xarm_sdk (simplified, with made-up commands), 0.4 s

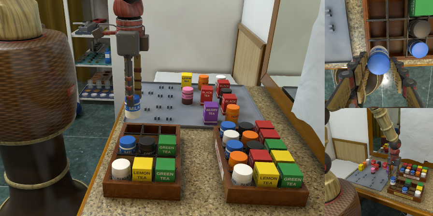R 477 -200 149, 0 1 -100, 9 -100 -1, 39. Base. Camera 658 -889 459, -12 89 -44, 99 15 2
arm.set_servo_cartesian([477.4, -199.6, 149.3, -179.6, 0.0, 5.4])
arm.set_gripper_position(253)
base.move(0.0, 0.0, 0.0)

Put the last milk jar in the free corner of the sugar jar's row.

arm.set_servo_cartesian([477.9, -198.9, 131.9, -179.6, 0.0, 5.5])
arm.set_gripper_position(230)
base.move(-0.1, 0.1, 0.0)
